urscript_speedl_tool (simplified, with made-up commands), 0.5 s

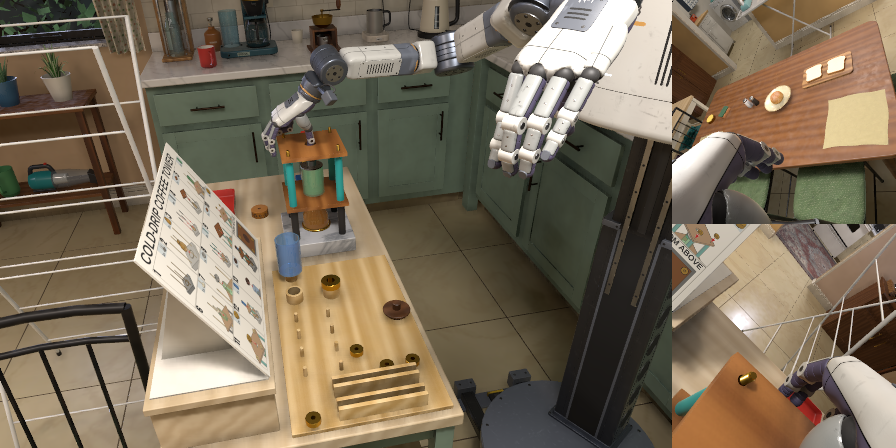R -135 498 1180, -2 98 19, -98 2 -19, 77, tips 15 1 124, 23 92 125, 6 92 125, -10 40 63, -21 39 57. L 192 210 486, 0 100 0, 76 0 64, 96, tips 15 12 123, 21 -106 124, 4 -106 125, -13 -107 122, -28 -104 102. Base. Camera 773, -3 52 85, 100 5 0

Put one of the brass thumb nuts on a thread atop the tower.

right: speedl(in_tool([0.068, -0.015, -0.105, -0.04, 0.00, -0.22]), a=5)
right: rq_move(106)
right: set_thumb([0.000, 0.027, 0.000])
right: set_index([0.000, -0.024, 0.000])
right: set_middle([0.000, -0.024, 0.000])
right: set_ring([0.000, -0.001, 0.003])
right: set_little([-0.001, -0.001, 0.004])
left: speedl(in_tool([0.000, 0.000, 0.000, 0.00, 0.00, 0.00]), a=5)
left: rq_move(0)
left: set_thumb([0.000, 0.000, 0.000])
left: set_index([0.000, 0.000, 0.000])
left: set_middle([0.000, 0.000, 0.000])
left: set_ring([0.000, 0.000, 0.000])
left: set_little([0.000, 0.000, 0.000])
set_base([0.000, 0.000, 0.000])
